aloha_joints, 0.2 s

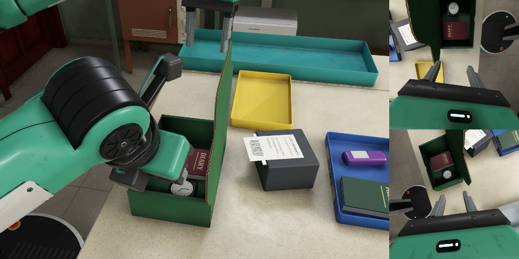R joints 96 42 -76 85 -69 82 -32, 668 -164 228, 10 51 -85, 98 -20 -1, 44. L joints 108 35 -89 74 112 -99 -59, 671 205 250, -4 -21 -98, -98 20 0, 67. Torso joints 552. Camera 778 -504 586, -15 77 -63, 98 18 0
[1.889, 0.615, -1.559, 1.290, 1.959, -1.722, -1.030, 0.61, 1.677, 0.727, -1.324, 1.483, -1.211, 1.431, -0.567, 0.40, 0.552]

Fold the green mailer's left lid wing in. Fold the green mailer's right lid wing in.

[1.868, 0.523, -1.566, 1.109, 1.917, -1.704, -0.972, 0.61, 1.666, 0.591, -1.314, 1.219, -1.182, 1.526, -0.827, 0.40, 0.551]
